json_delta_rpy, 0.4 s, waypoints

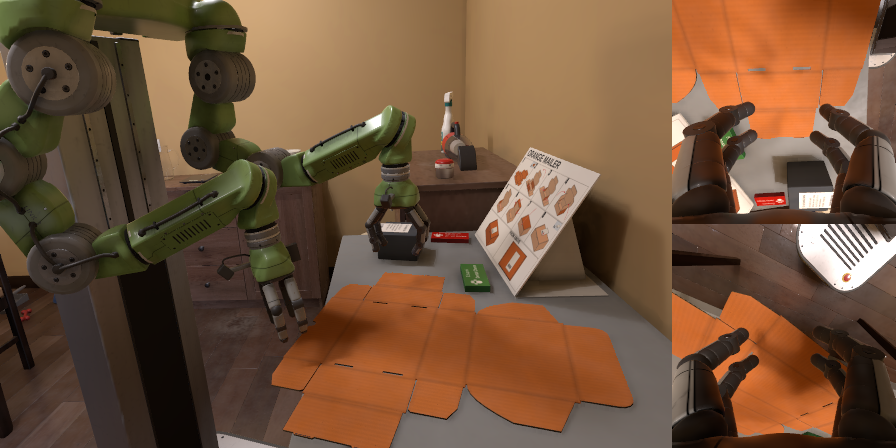R 328 -70 866, 18 -1 -98, -63 77 -12, 71, tips 18 -47 147, 18 40 147, -18 40 147, -18 -40 147. L 474 202 924, 1 4 -100, -100 6 0, 72, tips 18 47 147, 18 -41 147, -18 -41 147, -18 41 147. Base. Camera 685 -691 1255, -36 89 -29, 93 35 -7

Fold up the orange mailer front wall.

{"right": {"position": {"x": -0.9, "y": 11.4, "z": -3.1}, "rotation": {"roll": -4.1, "pitch": -4.2, "yaw": 15.9}, "grip": 0.45, "thumb": {"thumb_x": 0.0, "thumb_y": 6.8, "thumb_z": 0.0}, "index": {"index_x": 0.0, "index_y": -2.3, "index_z": 0.0}, "middle": {"middle_x": 0.0, "middle_y": -2.3, "middle_z": 0.0}, "ring": {"ring_x": 0.0, "ring_y": 2.0, "ring_z": 0.0}}, "left": {"position": {"x": -7.2, "y": -39.4, "z": -15.4}, "rotation": {"roll": 0.8, "pitch": 0.4, "yaw": -39.1}, "grip": 0.31, "thumb": {"thumb_x": 0.0, "thumb_y": -18.8, "thumb_z": -2.0}, "index": {"index_x": 0.0, "index_y": 24.7, "index_z": -5.0}, "middle": {"middle_x": 0.0, "middle_y": 24.7, "middle_z": -5.0}, "ring": {"ring_x": 0.0, "ring_y": -24.7, "ring_z": -5.0}}}
